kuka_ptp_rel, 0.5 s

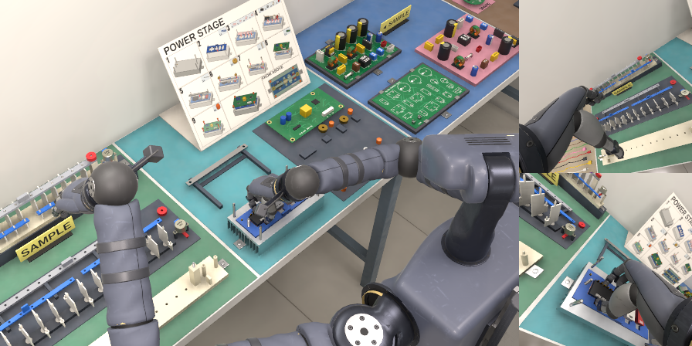R joints 62 13 -71 103 28 -96 71, 528 31 61, 1 0 -100, 100 5 1, 16, tips 15 25 124, 15 68 125, 7 45 63, -10 42 56, -22 42 51. L joints 98 67 -59 94 74 -97 30, 540 421 353, 0 0 -100, -99 -17 0, 96, tips 15 12 123, 21 -106 124, 4 -106 125, -13 -107 122, -28 -104 102. Torso joints 629. Base. Camera -208 688 1333, 49 -44 -75, -65 -76 1

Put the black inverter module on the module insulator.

R: PTP_REL {A1 0.80, A2 0.21, A3 -0.23, A4 -0.88, A5 1.65, A6 0.84, A7 0.02}
R: GRIP(0.8)
L: PTP_REL {A1 0.04, A2 -0.07, A3 -0.01, A4 -0.07, A5 -0.02, A6 -0.04, A7 -0.02}
